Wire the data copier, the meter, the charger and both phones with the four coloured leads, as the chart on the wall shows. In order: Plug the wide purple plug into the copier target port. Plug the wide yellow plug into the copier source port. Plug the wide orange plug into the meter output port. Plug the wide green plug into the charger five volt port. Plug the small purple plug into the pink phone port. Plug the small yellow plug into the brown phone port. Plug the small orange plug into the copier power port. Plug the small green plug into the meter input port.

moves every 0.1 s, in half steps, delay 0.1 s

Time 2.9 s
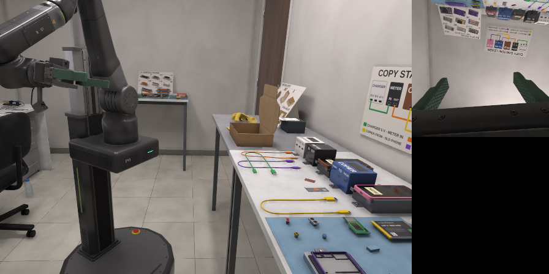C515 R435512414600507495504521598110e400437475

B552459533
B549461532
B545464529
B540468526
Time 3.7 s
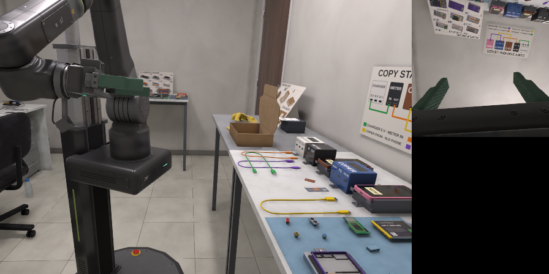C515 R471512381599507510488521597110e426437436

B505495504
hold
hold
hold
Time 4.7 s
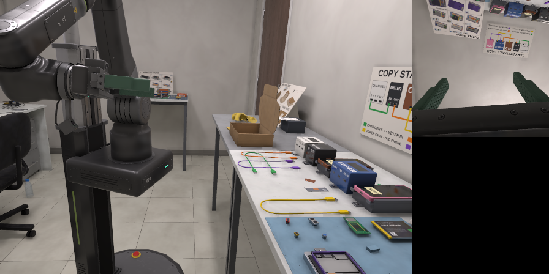C515 R472512380599507511488521597110e427437435

R514504511498496504500
R519506515498492506500
R527508521496490510500
R533512525494488512500
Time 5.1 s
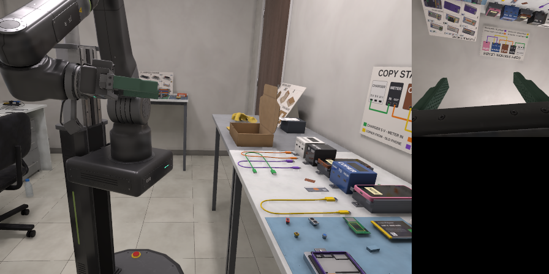C515 R477514383598513517480523595110e429436436

R537514532491486514500
R538516538489484514500
R540518542487482515500
R542520546485478517500
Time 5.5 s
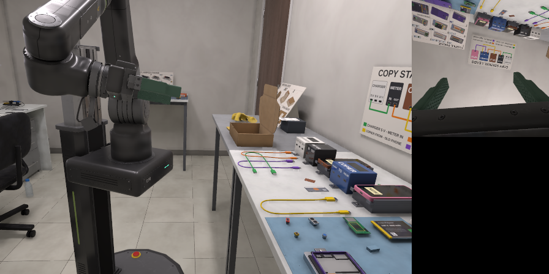C515 R484517390594524526468527591110e434435440

R544520550483476519500
R544522554481474519500
R540522558477472519500
R538522560475470519500
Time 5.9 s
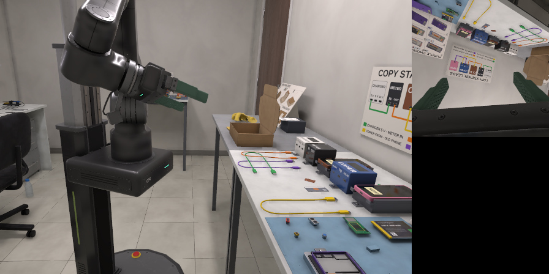C515 R495523403580544540444534575110e439433447

R535522562471468519500
R531522561469466517500
R530520559467464515500
R528518557465462515500
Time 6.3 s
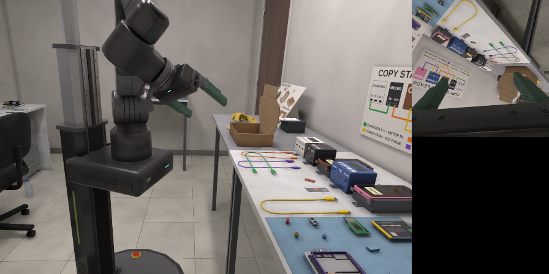C515 R501527414564561547425540552110e442431456

R526514555461460512500
R522510551460460508500
R522506549460458506500
R522504547460458504500
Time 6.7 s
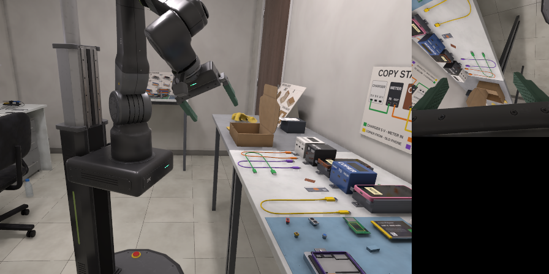C515 R508530427542581541410543508110e440430466

R522502545460456500500
R522498543460456498500
R524494539460456496500
R526490539462456494500
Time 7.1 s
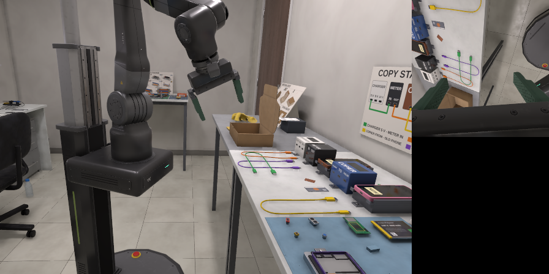C515 R513529436532591527415540465110e435429473

R528488539462456492500
R530484541464456489500
R532478541467456487500
R532476543467458487500
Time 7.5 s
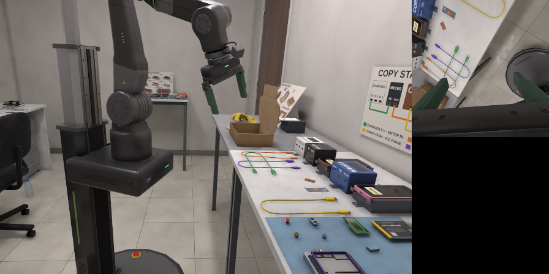C515 R519526443532594514433533433110e428429476

R530474545469460485500
R528472545473460485500
R528470545475462483500
R528470547477464483500
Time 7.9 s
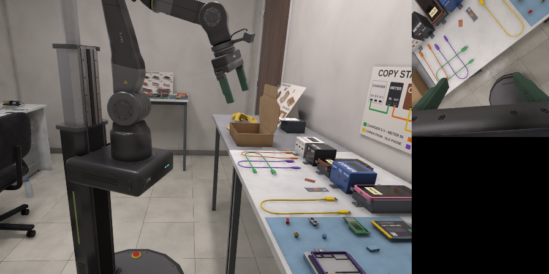C515 R526520453540592503460520411110e421430475

R524470547479466483500
R520472545483468485500
R516474543485472485500
R514476541487476487500
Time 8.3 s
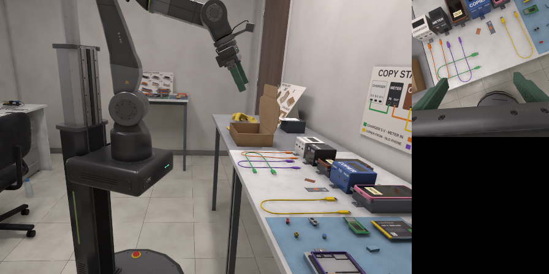C515 R531514463549587501485509402110e416431472

R513478537489478488500
R511482532490480490500
R507484526492484492500
R505488520494488494500
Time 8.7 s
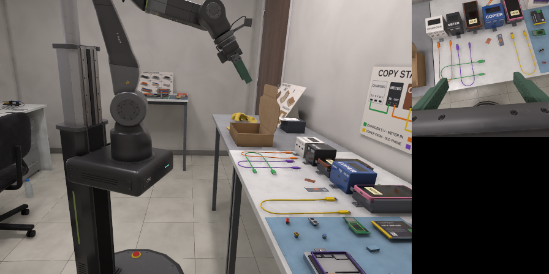C515 R533510471556583501500502400110e413431470

R503492514496492496500
hold
R500498502
hold
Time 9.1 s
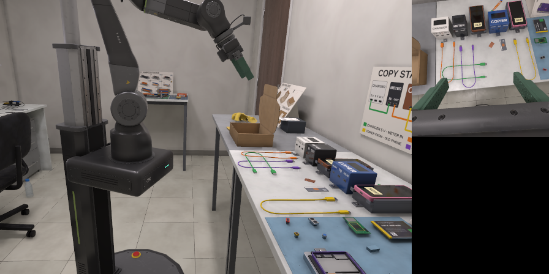C515 R533508473557582502504500400110e413431469

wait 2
R500504498
R500510500e500510500
R502520500e498522500
R502530500e498534500
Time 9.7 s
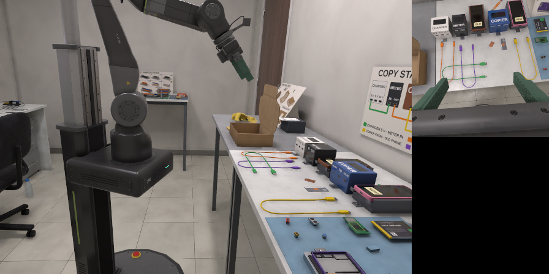C515 R533511473557582502504500400110e413433469

R500540500e498540500
R500548500e500542500
R500554498e504542502
R500548498e502542500
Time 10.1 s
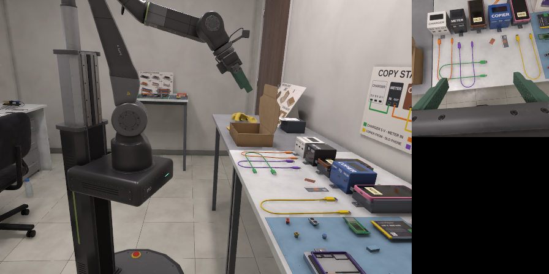C515 R533521473557582502504500400110e413442470

R500542500e498542500
R500540500e498542500
R500542500e498542500
R500542500e498542500
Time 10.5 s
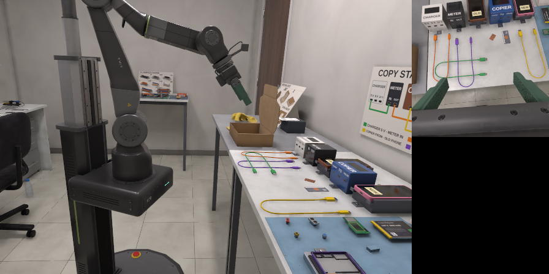C515 R533532473557582502504500400110e413452470

R500542500e500542500
R500542500e500542500
R500540500e498542500
R500540500e498542500
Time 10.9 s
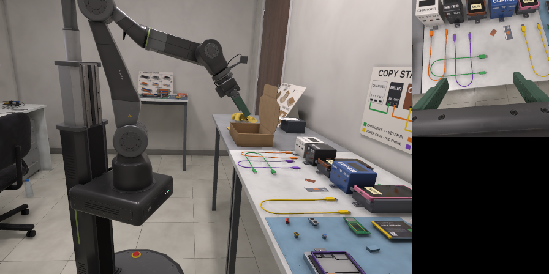C515 R533541473557582502504500400110e413461470

R500542500e498542500
R500544498e500542500
R500542498e500542500
R500542500e500542500
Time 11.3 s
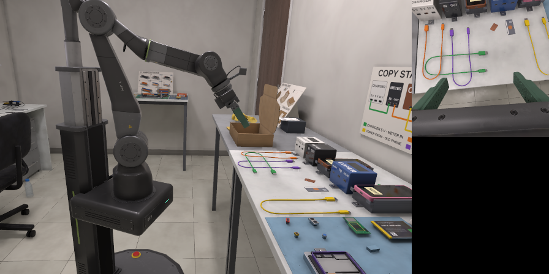C515 R533550472557582502504500400110e413470470

R500540500e498542500
R500542500e500542500
R500540500e500542500
R500538500e498542500
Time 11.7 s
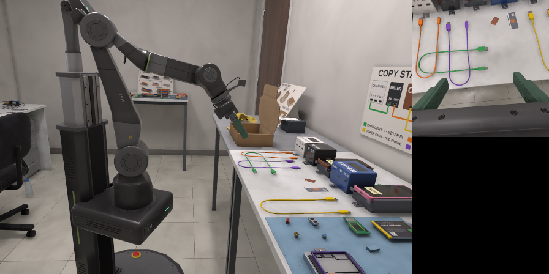C515 R533560473557582502504500400110e413480470

R500530500e494542500
R500520500e496532500
R502510500e498514500
hold
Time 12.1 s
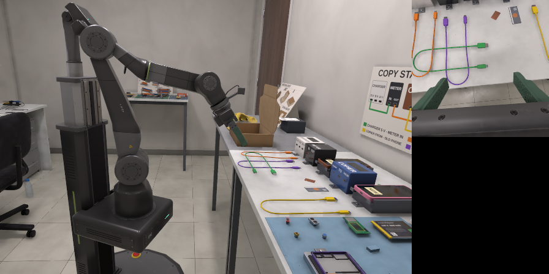C515 R533563473557582502504500400110e412486469

hold
hold
R519508513500500500490
R543514530500498498473
